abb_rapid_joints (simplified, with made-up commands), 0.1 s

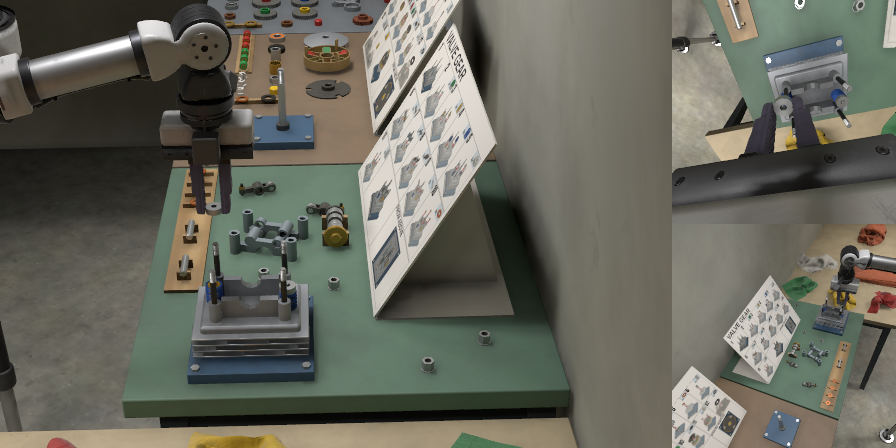R joints 93 108 -76 102 -69 99 -78, 606 -298 189, 0 0 -100, 100 1 0, 20. Torso joints 584. Base. Camera 749 -1532 890, 1 86 -51, 100 -2 -1
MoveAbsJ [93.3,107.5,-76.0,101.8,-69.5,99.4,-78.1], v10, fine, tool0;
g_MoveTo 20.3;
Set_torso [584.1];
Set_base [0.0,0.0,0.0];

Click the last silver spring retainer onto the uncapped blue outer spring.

MoveAbsJ [94.3,105.4,-78.3,99.1,-72.9,98.7,-82.8], v300, fine, tool0;
g_MoveTo 0.0;
Set_base [0.2,-0.2,0.0];
